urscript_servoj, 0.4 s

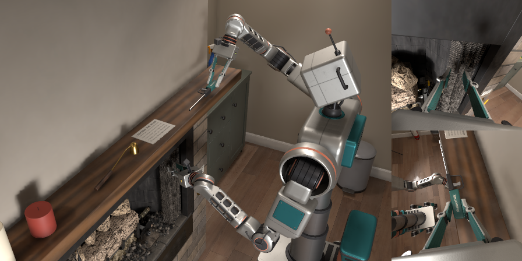R joints 112 12 -61 66 -117 122 -68, 562 8 1421, 13 49 -86, 99 -2 14, 28. L joints 12 7 -5 108 -160 58 141, 684 174 1005, 84 -46 -28, -48 -88 0, 36. Torso joints 371. Camera -143 1505 2221, 40 -74 -54, -88 -47 0
servoj([1.9527, 0.2109, -1.0640, 1.1514, -2.0338, 2.1222, -1.1842]) # right
rq_move(206) # right
servoj([0.2171, 0.1290, -0.0872, 1.8858, -2.7866, 1.0163, 2.4548]) # left
rq_move(192) # left
set_torso([0.371])

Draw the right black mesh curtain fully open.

servoj([1.8823, 0.2128, -1.0647, 1.1944, -2.0515, 2.0572, -1.1423]) # right
rq_move(255) # right
servoj([0.0937, 0.2084, -0.0296, 2.0903, -2.7633, 1.0951, 2.4854]) # left
